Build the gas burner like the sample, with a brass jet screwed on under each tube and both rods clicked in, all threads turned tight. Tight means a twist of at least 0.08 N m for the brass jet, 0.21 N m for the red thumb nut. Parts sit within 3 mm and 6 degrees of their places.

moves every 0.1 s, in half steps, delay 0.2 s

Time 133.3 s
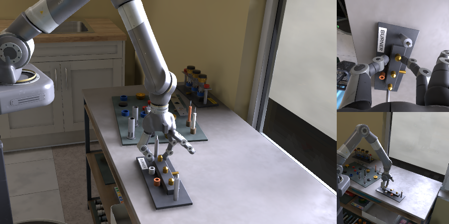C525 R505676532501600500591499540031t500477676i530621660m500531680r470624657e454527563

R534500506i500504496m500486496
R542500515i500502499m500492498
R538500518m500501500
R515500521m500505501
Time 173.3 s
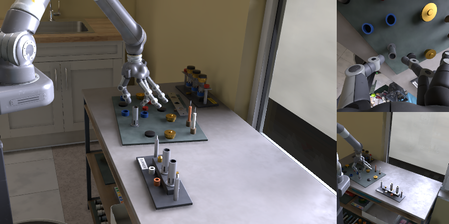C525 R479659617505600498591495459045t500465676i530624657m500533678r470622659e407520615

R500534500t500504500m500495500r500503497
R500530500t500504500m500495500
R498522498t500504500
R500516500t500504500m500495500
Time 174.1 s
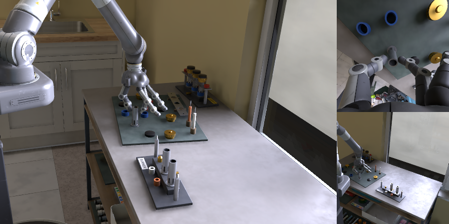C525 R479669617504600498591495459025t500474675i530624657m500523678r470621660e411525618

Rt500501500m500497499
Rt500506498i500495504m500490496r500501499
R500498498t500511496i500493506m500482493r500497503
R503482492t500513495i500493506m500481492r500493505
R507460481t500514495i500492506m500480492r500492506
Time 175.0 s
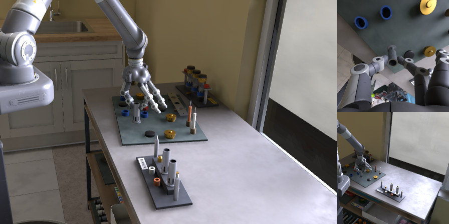C525 R482660607505600498591495459019t500477675i530612667m500519677r470610669e412518610

R534462402i500493504r500496502
R534462402i500493504r500499501e523484459
R537462401i500494503r500496502e523488461
R536462403e523490459
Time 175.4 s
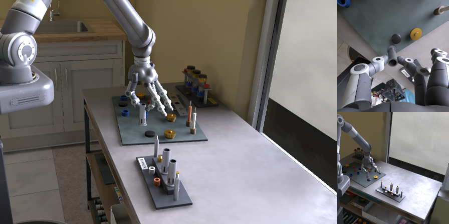C525 R490651585505600498591495459019t500477675i530603673m500519677r470605672e417513599

R536460403i500496502r500502499e523490459
R534462402
R534462402i500496501
R536464403
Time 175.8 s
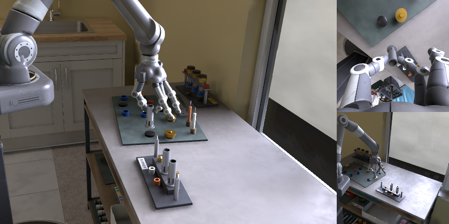C525 R498643564505600498591495459019t500477675i530598675m500519677r470602674e423511590

R536476403
R534496404
R526536427
R515572456
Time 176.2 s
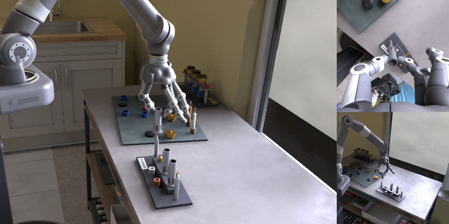C525 R506638542505600498591495459019t500477675i530595676m500519677r470606672e431513581

R507576483
R501560496e534528506
R498532502
hold
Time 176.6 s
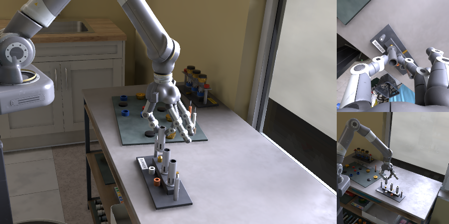C525 R508653536504600498591495459019t500477675i530595676m500519677r470606672e442520579

hold
hold
hold
R498502498
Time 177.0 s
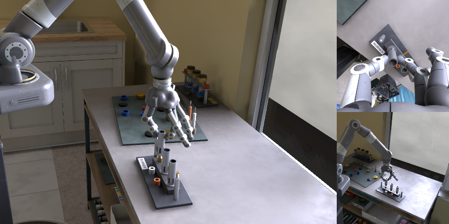C525 R508654536505600498591495459019t500477675i530595676m500519677r470606672e443521580

R497504495
R496508497
R500508500
R500510500
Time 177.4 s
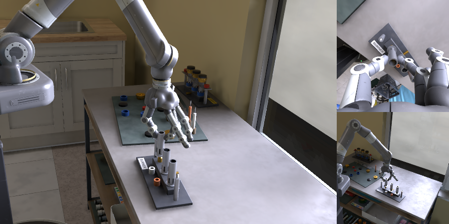C525 R508655536505600498591495459019t500477675i530595676m500519677r470606672e443521579

R500510500
R500510500
R500508500
R500508500
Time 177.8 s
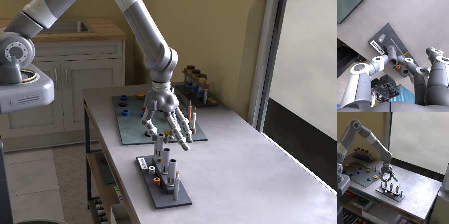C525 R508658536505600498591495459019t500477675i530595676m500519677r470606672e445522579

R500508500
R500510500
R500510500
R500508500
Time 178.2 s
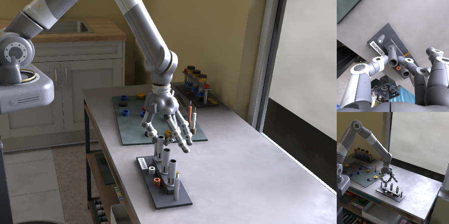C525 R508660536505600498591495459019t500477675i530595676m500519677r470606672e446523579

R500508500
R500508500
R500508500
R500506500
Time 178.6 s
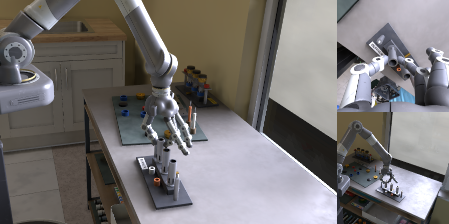C525 R508662536505600498591495459019t500477675i530595676m500519677r470606672e447524579

R500498500
R498498500
hold
hold
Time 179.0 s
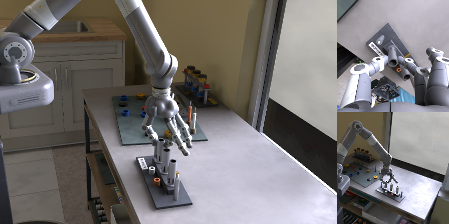C525 R508662536505600498591495459019t500477675i530595676m500520677r470606672e447524579

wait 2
R500500500t500512496m500483494
Rt500505498m500492497r500501500
Rt500499500m500501500
Rt500498500m500501500
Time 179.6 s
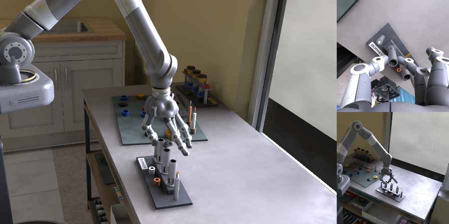C525 R508662536505600498591495459020t500477675i530595676m500520678r470606671e447524579

Rt500497500m500502500r500500501
Rt500496500m500503500r500498502
Rt500490500i500511495m500511500r500506496
Rt500485500i500516491m500516500r500512491
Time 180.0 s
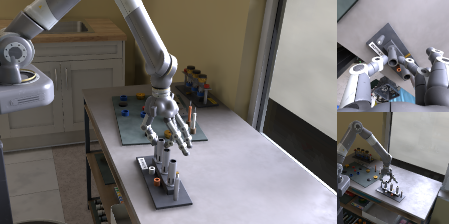C525 R508662536505600498591495459025t500474675i530595676m500523678r470606671e447524579

R500498500t500488500i500521488r500511492
Rt500492500i500519487r500508493
Ri500514490r500509493
Ri500508493r500508493
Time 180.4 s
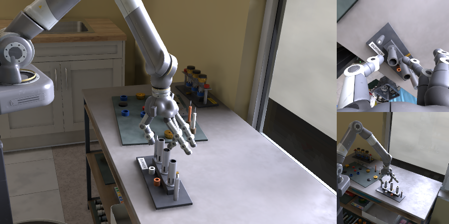C525 R508662536505600498591495459053t500461676i530616664m500537678r470616664e447524579

Ri500504496
R498484500i500502498
R498462500i500502499
R497450520500502500500
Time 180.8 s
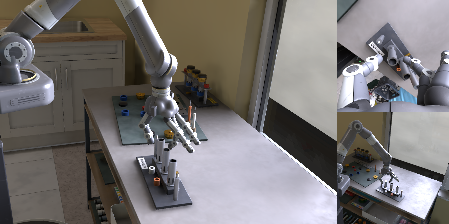C525 R508661536505600498591495459055t500460676i530623658m500538678r470624657e446524579

R492450547500506500500
R488472575500508500500
R481500592500510502500
R482518598500512502500
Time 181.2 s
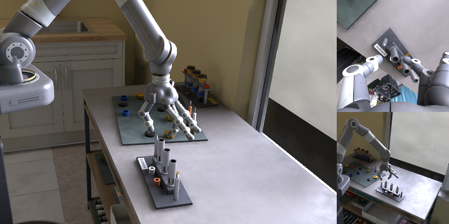C525 R506651545505600498589494456055t500460676i530625657m500538678r470624657e438518584

R481522600500512502500
R481520600500510500500
R481520600502510500500e473514556
R482520598502512500500
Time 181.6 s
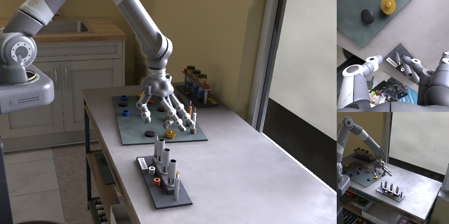C525 R502656567505600497585495448055t500460676i530625657m500538678r470624657e431520596

R481520600500512500500
R481520600500510500500
R481522600502510500500
R481522600502510500500
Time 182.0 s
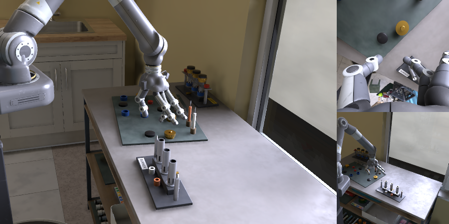C525 R498660589504600497580495441056t500460676i530625657m500538678r470624657e425524609

R482520598500510500500
R481520600500512500500
R481520600502512500500e466534549
R482520598502510500500
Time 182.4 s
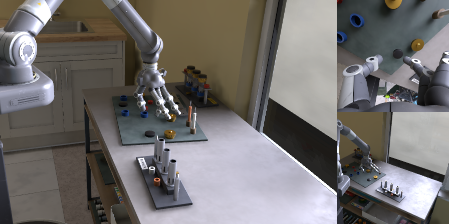C525 R494665611503600496575495434056t500460676i530625657m500538678r470624657e418530620

R482520598502510500500
R482522596500510500500
R483526590500510500500
R488532563502508498500
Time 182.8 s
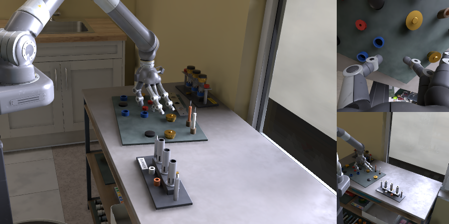C525 R490669633503600496569495428056t500460676i530625657m500538678r470624657e411539630

R496538526
R501528504
R500512498
hold
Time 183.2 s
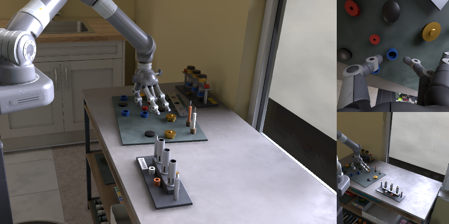C525 R488676641503600497566495425056t500460676i530625657m500538678r470624657e410545634

hold
R500512498t500501500m500498500
R500522498t500505500m500495500
R500524500
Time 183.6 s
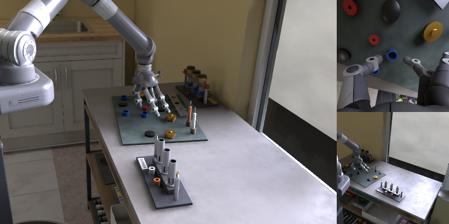C525 R488678641504600497566495425055t500460676i530625657m500538678r470624657e410545634

R500520500m500495500
R500516498t500505500m500495500
R500510498m500495500
R500504500t500504500m500495500
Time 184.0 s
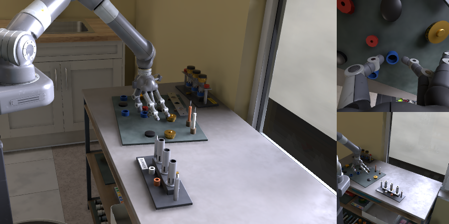C525 R488682641503600497566495425045t500464676i530625657m500532678r470624657e412548635

Rt500504500m500495500
Rt500504500m500495500
Rt500504500m500495500
Rt500499500m500499500
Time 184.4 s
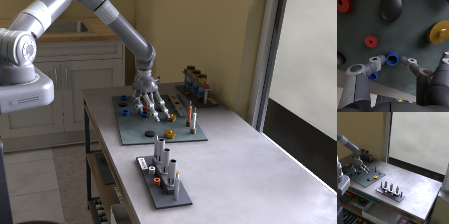C525 R488683641504600497566495425035t500469676i530625657m500527678r470624657e412548635

Rt500502499i500499501m500496498r500499501
Rt500506499i500496504m500491497r500494505
Rt500509498i500492507m500487496r500493506
R500496498i500491507r500492506
R501476494t500509498i500492507r500492506
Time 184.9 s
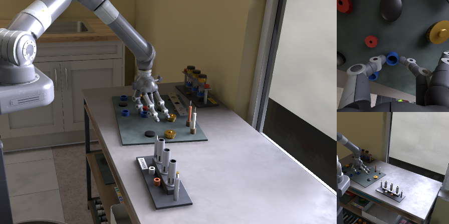C525 R488683641504600497566495425032t500470676i530621660m500525677r470620661e412548635

R502454486i500492506r500492506
R509446455500496502500i500492505r500492505e497462479
R519450422i500492505r500492505e513456468
R522462402500496500500i500493504m500487496r500492505
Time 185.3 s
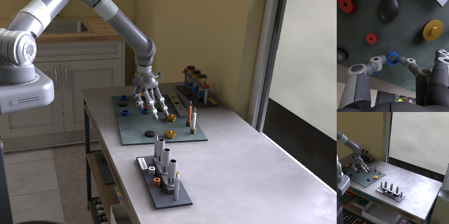C525 R489675637503600497567496426031t500471676i530611668m500525678r470611668e411542632

R523470394500494500500i500493504r500492505
R521474394498494502500i500493504r500492505
R523476396498494502500i500494503r500492504
R523476394500494500500
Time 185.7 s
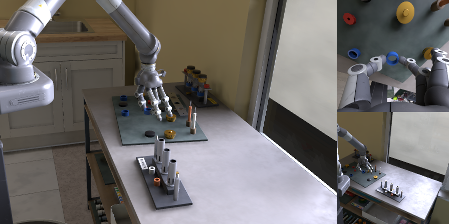C525 R494667614503600497570496429031t500471676i530602673m500525678r470601673e418533622

R523474394500494500500i500497501
R523474394498496500500i500497501r500497501e531480457
R523474396498496500500i500496501e529484456
R523474396498494500500e532482451
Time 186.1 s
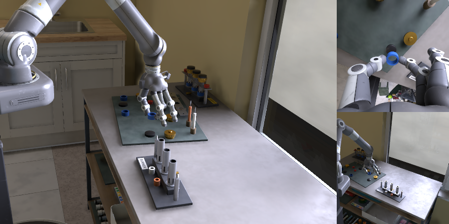C525 R499662591504600497573496432031t500471676i530597675m500525678r470596676e426526611

R523474394500494500500e533484449
R523476394500494500500
R523476394498494500500
R523474396498496500500
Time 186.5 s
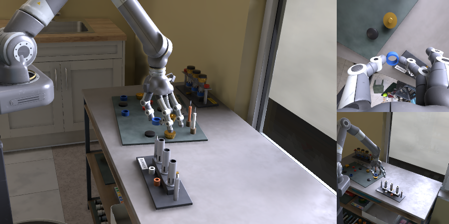C525 R504656568504600498576496436031t500471676i530594676m500525678r470594676e433523599

R523474396500496500500
R521476394500494500500
R523474394498494500500
R523474394498494500500
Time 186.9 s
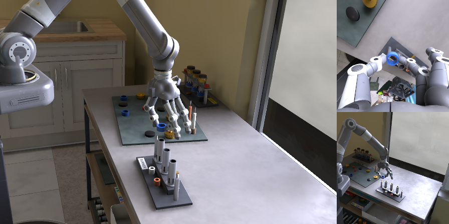C525 R509651545504600498579496439031t500471676i530594676m500525678r470594676e440521587

R523474396
R523476394500496500500e533512447
R523480396500494500500e533516447
R522492400498494500500
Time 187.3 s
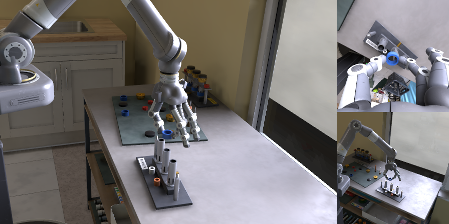C525 R514645521504600498581496442031t500471676i530594676m500525678r470594676e447522574

R519508408498494500500
R511528443
R505540481
R502528502
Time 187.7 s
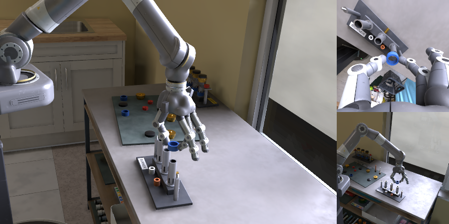C525 R518647502503600498584496445031t500471676i530594676m500525678r470594676e454528563

hold
hold
hold
R500500500
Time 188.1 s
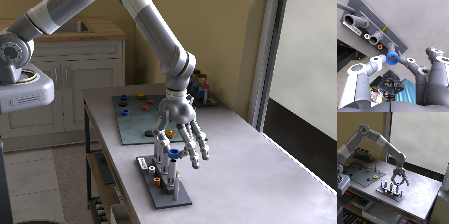C525 R519650503504600497584495445031t500471676i530594676m500525678r470594676e456529563

R498502500
R498504500
R498506500
R498508500
R500510500
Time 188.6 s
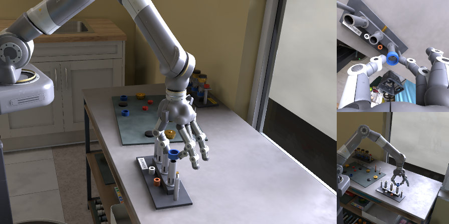C525 R518651503504600497584495445031t500471676i530594676m500525678r470594676e456530563

R500510500
R500508502
R500508502
R500510500
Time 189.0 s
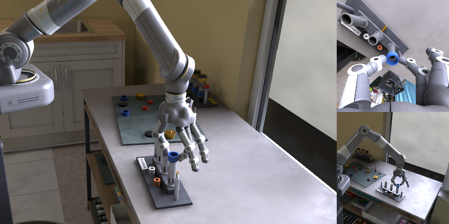C525 R518653502504600497584495445031t500471676i530594676m500525678r470594676e457530563

R500510500
R500508500t500508497m500488497
R498508500
R498508500
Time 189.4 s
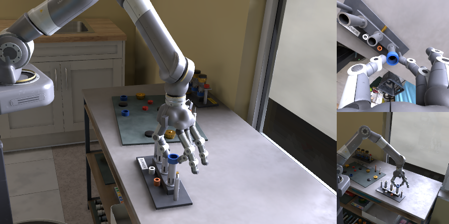C525 R518655503504600497584495445031t500471676i530594676m500525678r470594676e457531562

R500504500
hold
hold
hold
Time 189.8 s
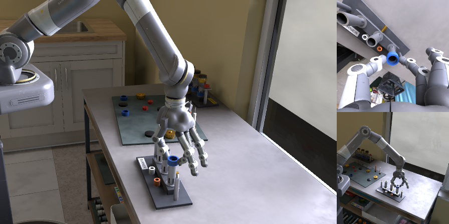C525 R518657503504600497584495445031t500471675i530594676m500525678r470594676e458532562

R500518500
R500538500
R500550500
R500554500
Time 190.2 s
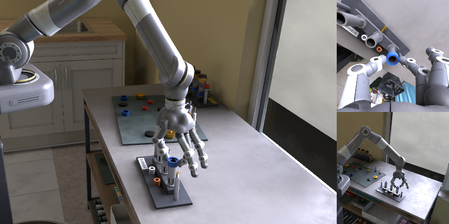C525 R518661503504600497584495445031t500471675i530594676m500525678r470594676e459534562

R500552500e521530495
R500548500e519528495
R500538500e513522494
R498526500e509514495
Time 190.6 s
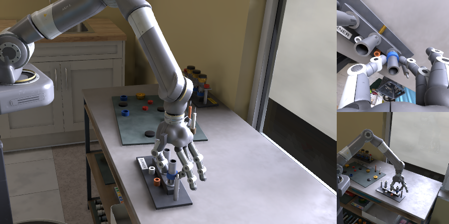C525 R518672503503600497584496445031t500471675i530594676m500525678r470594676e464540560

R498512500e505506497
R500504502e502502498
hold
hold
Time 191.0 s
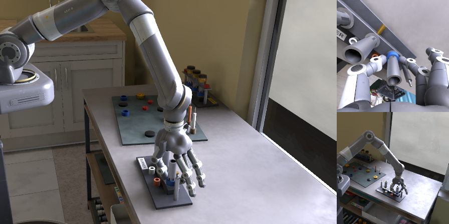C525 R518676502504600497584495445031t500471675i530594676m500525678r470594676e465542560

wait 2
Rt500504499m500493498
R500500500t500499500m500499500
Rt500498500m500501500
Rt500497500m500503500
R500500500502500500500t500497500m500504500
Rt500492500i500509496m500510500r500509496
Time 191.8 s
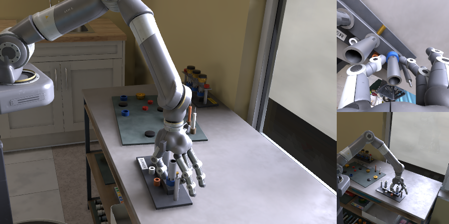C525 R518676503504600497584495445035t500469675i530594676m500527678r470594676e465542560

Rt500492500i500519490m500511500r500517491
Rr500520488
Ri500516490m500504500r500516490
Ri500513490r500514489
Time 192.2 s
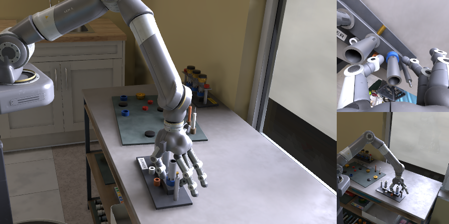C525 R518676503504600498584496445053t500462675i530609668m500537678r470608669e465542559

R500486500i500511491r500510492
R500464500t500499501r500507494
R500438500i500504497
R498416500r500502498
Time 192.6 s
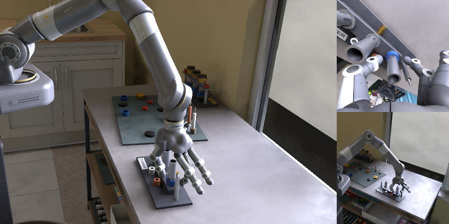C525 R518672503504600498583496445055t500460675i530622658m500538678r470622659e464540560

R495404507
R491404521e457450529
R485426544500496500500
R474460575
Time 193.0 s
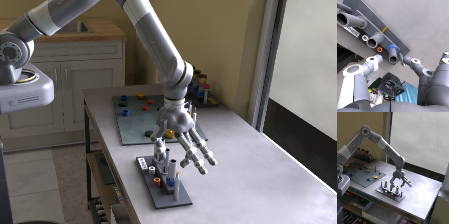C525 R517652504504600498583495445056t500459676i530625657m500538678r470624657e455529564

R467488592500496502500
R464506597500494502500
R464514597500494502500
R464514597500494502500
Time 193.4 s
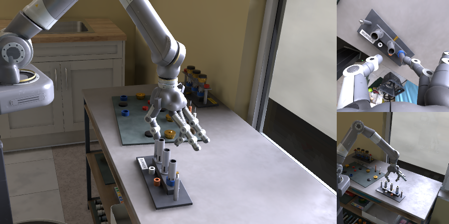C525 R511648523505600498585495448056t500459676i530624657m500538678r470624657e445520574

R464514597500494502500
R464516597502494500500e464488547
R464516595502494500500e464492545
R464516597e461492540
